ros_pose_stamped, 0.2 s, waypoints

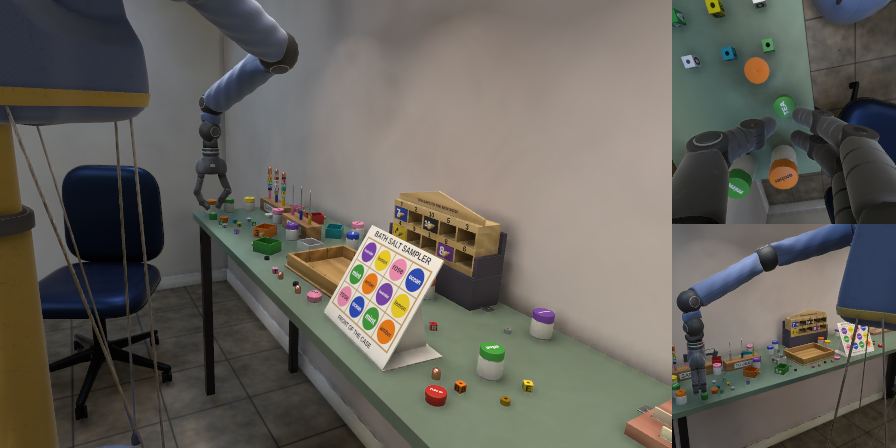R 695 254 56, 0 -1 -100, -75 66 -1, 17, tips 0 -20 177, 15 19 178, -15 19 178. Base. Camera -453 -1041 442, 81 53 -26, 55 -83 4
pose: {position: {x: 0.6945, y: 0.2538, z: 0.0564}, orientation: {x: 0.412, y: -0.911, z: 0.005, w: 0.001}}
gripper: {position: 0.0166}
thumb: {thumb_x: 0.0000, thumb_y: -0.0204, thumb_z: 0.1766}
index: {index_x: 0.0152, index_y: 0.0186, index_z: 0.1779}
middle: {middle_x: -0.0152, middle_y: 0.0188, middle_z: 0.1777}
base: {forward: 0.0000, left: 0.0000, turn_left: 0.000}

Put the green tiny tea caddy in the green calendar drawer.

pose: {position: {x: 0.6940, y: 0.2538, z: 0.0537}, orientation: {x: 0.412, y: -0.911, z: 0.004, w: -0.003}}
gripper: {position: 0.0170}
thumb: {thumb_x: 0.0000, thumb_y: -0.0199, thumb_z: 0.1760}
index: {index_x: 0.0152, index_y: 0.0189, index_z: 0.1780}
middle: {middle_x: -0.0152, middle_y: 0.0192, middle_z: 0.1778}
base: {forward: -0.0002, left: -0.0001, turn_left: 0.000}
